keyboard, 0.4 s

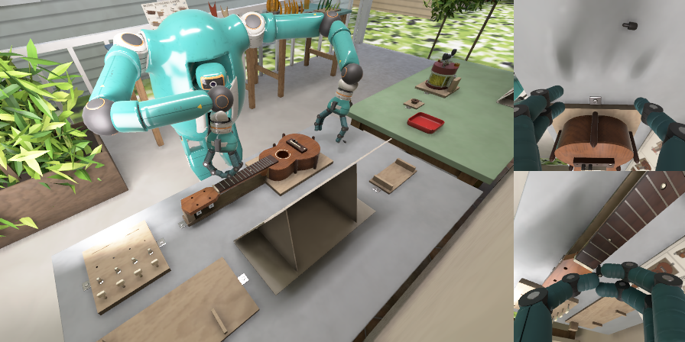R -121 535 552, -5 95 -30, 99 0 -17, 0, tips 0 -9 129, 12 10 130, -12 3 128. L 275 588 851, -24 95 -18, 58 0 -82, 89, tips 0 54 145, 12 -53 147, -12 -53 147. Base. Camera 646, -2 68 73, 100 3 0

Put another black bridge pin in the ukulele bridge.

R> d85 r6 w62 k1 e3 index 0 -1 -1 L> x1
